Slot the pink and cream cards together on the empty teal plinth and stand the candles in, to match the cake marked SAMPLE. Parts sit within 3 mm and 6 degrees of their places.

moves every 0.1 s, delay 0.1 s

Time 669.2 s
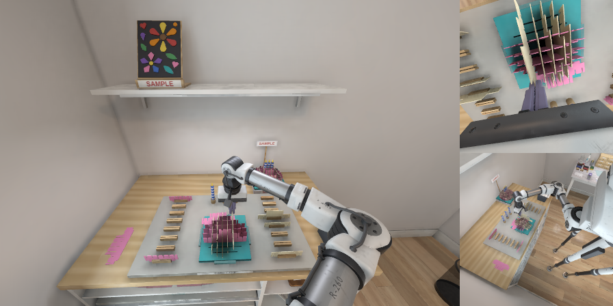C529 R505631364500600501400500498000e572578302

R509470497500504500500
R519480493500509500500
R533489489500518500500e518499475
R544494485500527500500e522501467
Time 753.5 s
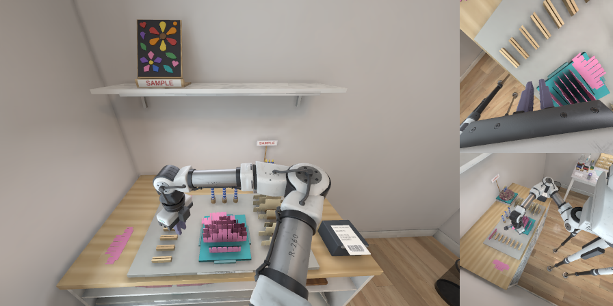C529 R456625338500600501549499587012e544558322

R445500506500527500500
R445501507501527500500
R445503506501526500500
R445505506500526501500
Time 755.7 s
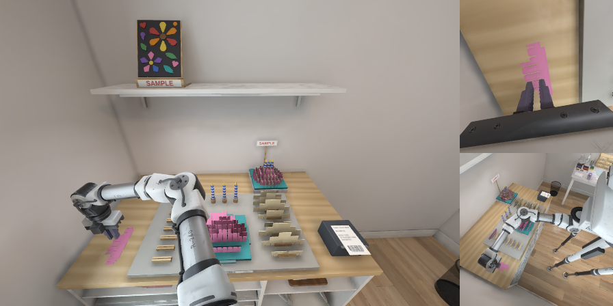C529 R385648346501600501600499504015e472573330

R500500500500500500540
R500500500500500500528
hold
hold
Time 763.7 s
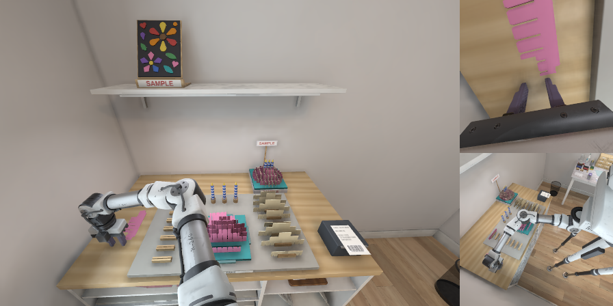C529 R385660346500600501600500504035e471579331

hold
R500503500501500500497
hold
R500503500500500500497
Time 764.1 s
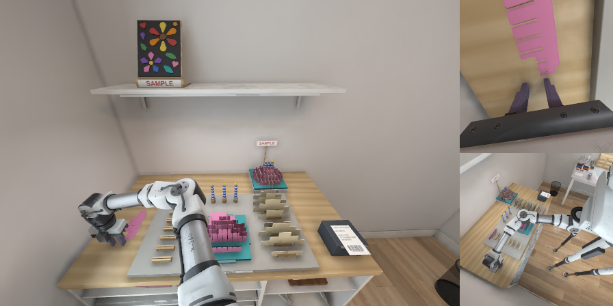C529 R385660346500600501600500504031e471579331

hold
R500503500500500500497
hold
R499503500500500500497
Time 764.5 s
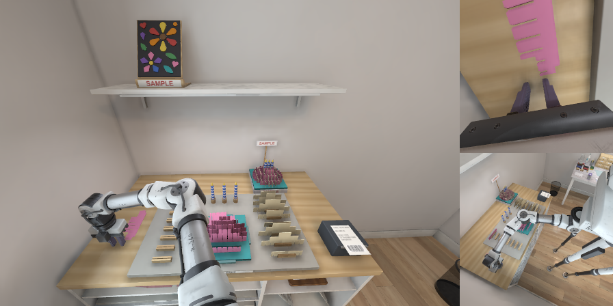C529 R385660346500600501600500504026e471579331

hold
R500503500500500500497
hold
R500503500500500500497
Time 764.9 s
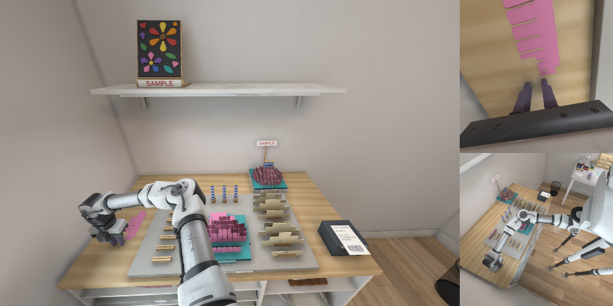C529 R385660346500600501600500504021e471579331

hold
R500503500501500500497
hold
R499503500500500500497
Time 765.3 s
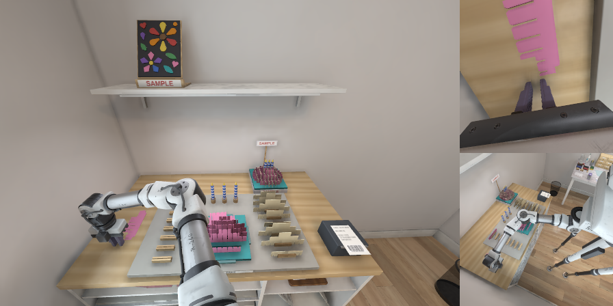C529 R385660346500600501600500504016e471579331

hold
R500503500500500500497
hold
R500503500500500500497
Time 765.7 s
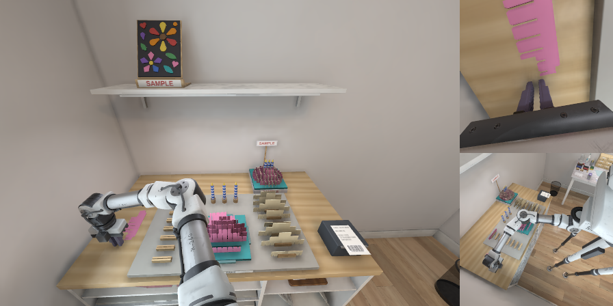C529 R385660346500600501600500503011e471579331

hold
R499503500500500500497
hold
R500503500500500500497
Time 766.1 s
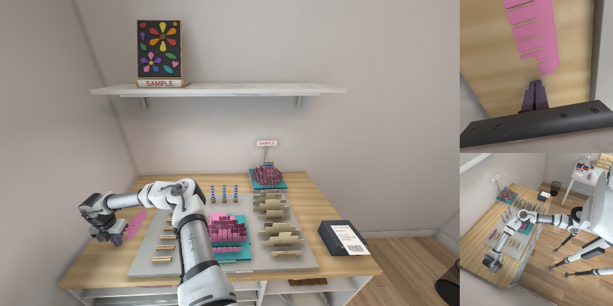C529 R385660346500600501600500503001e471579331

hold
R500500500500500500540
R500498500500500500540
R500495500501500500540
R501488502501500500540
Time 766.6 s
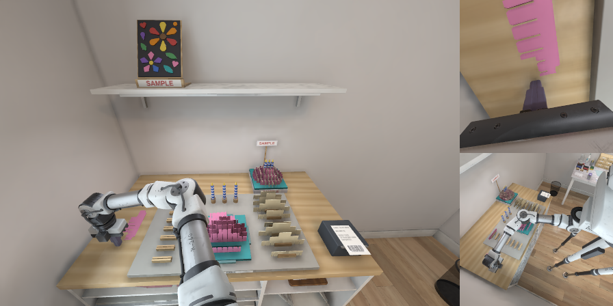C529 R385659346500600501600500503000e471578330

R502484507500500500540
R506483519500500500540
R509486530500500500530
R509491537
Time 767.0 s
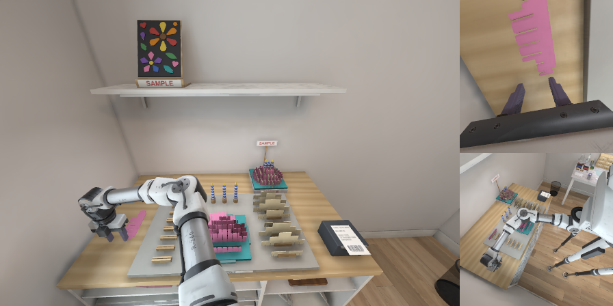C529 R386654349500600501600500504056e473576331

R506496538
R502499533
R498500525
R498500516
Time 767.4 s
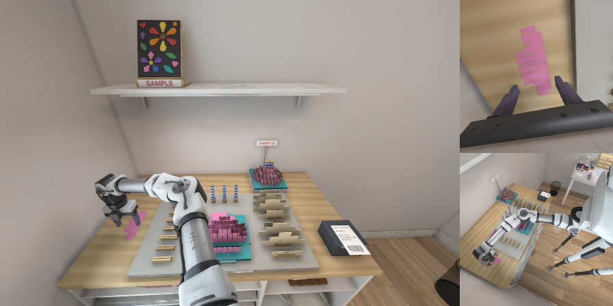C529 R389651364500600501600500503072e472577331

R499500509
R500500504
hold
hold
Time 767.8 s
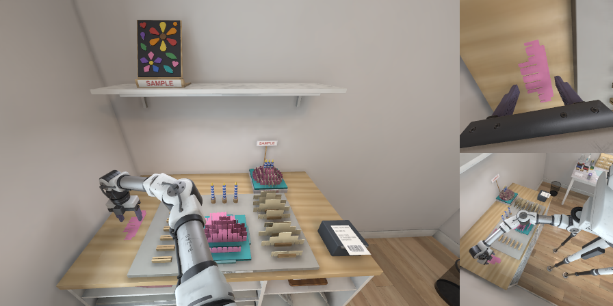C529 R389651369500600501600500503072e469578330

R500504500
R500508501500499500500
R500514501
R500517501
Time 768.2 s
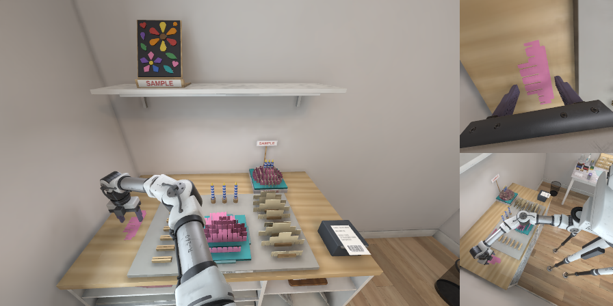C529 R389653369500600501600500504072e469579330

R500515500
R500510500
R500505500
hold
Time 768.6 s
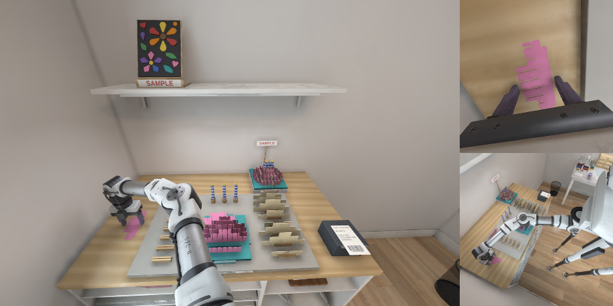C529 R389659369500600501600500504072e468582329

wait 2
R500500500
R500501500
R500503500
R500503500
R500503500
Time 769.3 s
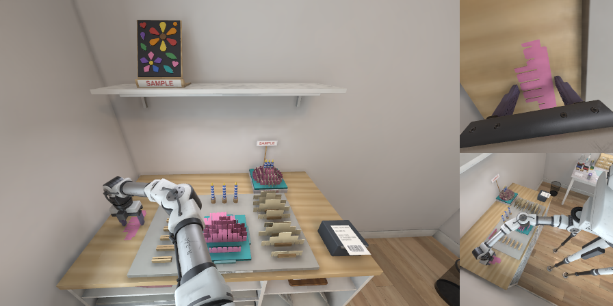C529 R389660369500600501600500504072e468583329

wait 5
R500503500500500500490
hold
hold
hold
hold
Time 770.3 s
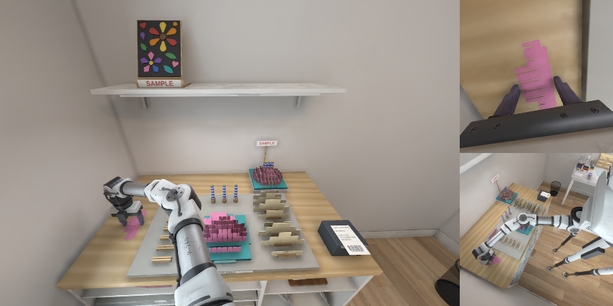C529 R389660369500600501600500504063e468583329

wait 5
R500500500
hold
R500497501
R500495501
R500493500
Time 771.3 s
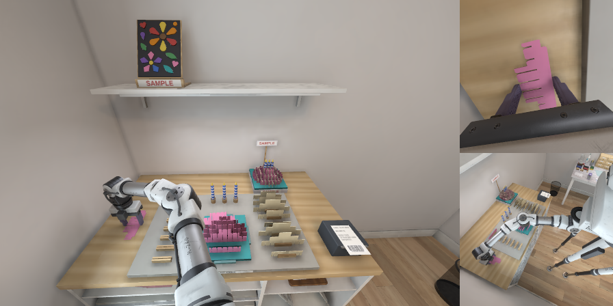C529 R389659369500600501600500504063e468583329

R500493499
hold
hold
hold
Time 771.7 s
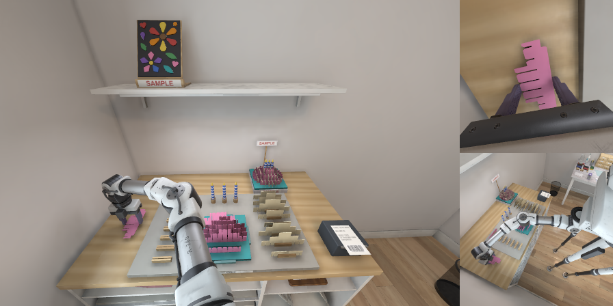C529 R389657369500600501600500504063e468581329

R500500499500499500500
R500499498500497500500
R500499496500495501500
R499499493500493501500
R499498491500490500500
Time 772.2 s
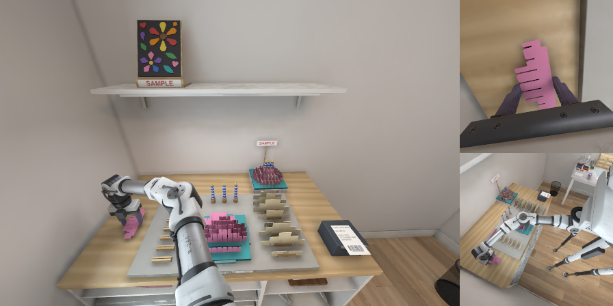C529 R389657368500600501600500508063e469581330

R499497489500488500500
R499497487500487500500
R499497486500486500500
R499497485500486500500
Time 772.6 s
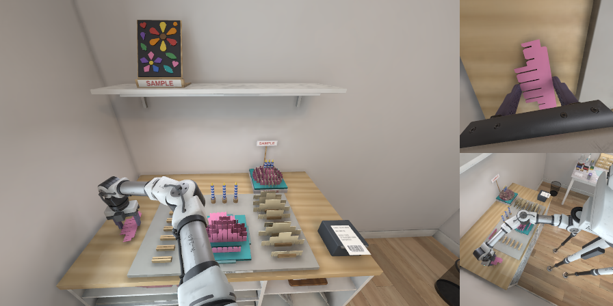C529 R388656364499600501597501524063e471580330

R499498484500486500500
R499498483500486500500
R498498483500486500500
R498498482500487500500
